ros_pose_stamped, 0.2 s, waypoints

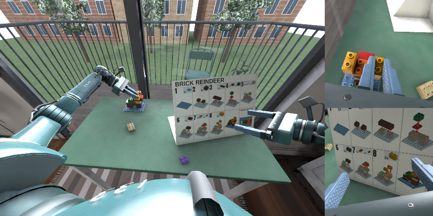R 464 -205 175, 51 75 -42, 82 -57 0, 110. L 572 318 115, 16 -77 -62, -98 -20 0, 14. Base. Camera 110 23 483, 72 21 -67, 28 -96 0
right_pose: {position: {x: 0.4641, y: -0.2045, z: 0.1750}, orientation: {x: -0.747, y: -0.393, z: -0.475, w: 0.250}}
right_gripper: {position: 0.1100}
left_pose: {position: {x: 0.5716, y: 0.3182, z: 0.1145}, orientation: {x: 0.695, y: -0.571, z: 0.340, w: 0.276}}
left_gripper: {position: 0.0142}
base: {forward: 0.0000, left: 0.0000, turn_left: 0.000}

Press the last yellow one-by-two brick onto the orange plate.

right_pose: {position: {x: 0.4642, y: -0.2045, z: 0.1751}, orientation: {x: -0.747, y: -0.393, z: -0.475, w: 0.250}}
left_pose: {position: {x: 0.5739, y: 0.3177, z: 0.1136}, orientation: {x: 0.695, y: -0.571, z: 0.338, w: 0.277}}
left_gripper: {position: 0.0003}
